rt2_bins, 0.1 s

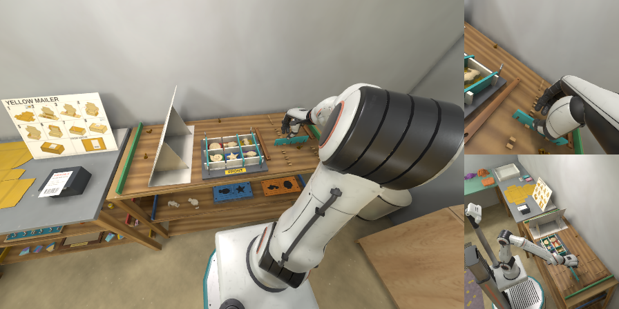R 576 -247 95, 11 1 -99, 99 0 11, 18, tips 22 46 177, 33 86 179, 9 86 178, -14 57 94, -31 55 84. Base. Camera 17 143 652, 64 -10 -77, -16 -99 0

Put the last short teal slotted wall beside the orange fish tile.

0 128 128 128 128 129 128 221 128 128 128 128 128 128 128 128 128 128 128 128 128 128 128 128 128 128
